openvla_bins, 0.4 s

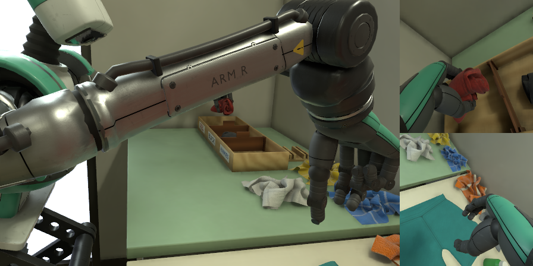R 163 87 391, -5 96 27, 78 -13 61, 49, tips 15 15 125, 23 79 126, 6 79 126, -10 40 66, -22 39 59. L 98 -103 1378, 2 96 28, -93 12 -35, 21, tips 15 -29 125, 23 -64 125, 6 -65 125, -10 -41 65, -22 -39 59. Base. Camera 377, 4 -96 -26

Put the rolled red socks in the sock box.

128 128 128 128 128 128 131 128 128 128 128 128 128 128 128 128 128 128 128 128 128 128 126 127 139 129 127 127 52 128 128 128 128 128 128 128 128 128 128 128 128 128 128 128 128 128 128
